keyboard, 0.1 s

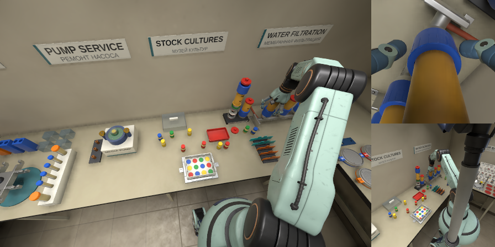R 513 626 557, 0 100 1, -17 -1 99, 65, tips 0 -41 146, 35 20 146, -35 20 146. Base. Head -9 54. Camera 770, 0 81 58, 100 0 0

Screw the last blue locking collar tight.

> q12 x1 thumb 0 2 0 index -1 0 0 middle 2 -1 0
